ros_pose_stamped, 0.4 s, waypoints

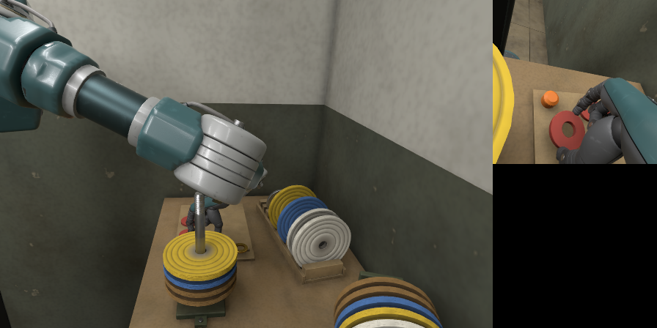R 404 -68 54, -5 -3 -100, -58 82 0, 31, tips 15 15 124, 15 78 125, 6 45 65, -10 41 58, -21 42 52. Base. Camera 135 -718 527, 48 80 -36, 86 -50 4
pose: {position: {x: 0.4041, y: -0.0676, z: 0.0538}, orientation: {x: 0.302, y: -0.953, z: 0.008, w: 0.027}}
gripper: {position: 0.0314}
thumb: {thumb_x: 0.0148, thumb_y: 0.0149, thumb_z: 0.1241}
index: {index_x: 0.0150, index_y: 0.0780, index_z: 0.1254}
middle: {middle_x: 0.0062, middle_y: 0.0446, middle_z: 0.0648}
ring: {ring_x: -0.0103, ring_y: 0.0414, ring_z: 0.0580}
little: {little_x: -0.0215, little_y: 0.0415, little_z: 0.0521}
base: {forward: 0.0000, left: 0.0000, turn_left: 0.000}

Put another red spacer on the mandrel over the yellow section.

pose: {position: {x: 0.3942, y: -0.0995, z: 0.1431}, orientation: {x: 0.289, y: -0.957, z: 0.003, w: 0.032}}
gripper: {position: 0.0158}
thumb: {thumb_x: 0.0155, thumb_y: 0.0211, thumb_z: 0.1234}
index: {index_x: 0.0158, index_y: 0.0700, index_z: 0.1246}
middle: {middle_x: 0.0062, middle_y: 0.0446, middle_z: 0.0647}
ring: {ring_x: -0.0105, ring_y: 0.0416, ring_z: 0.0580}
little: {little_x: -0.0211, little_y: 0.0415, little_z: 0.0518}
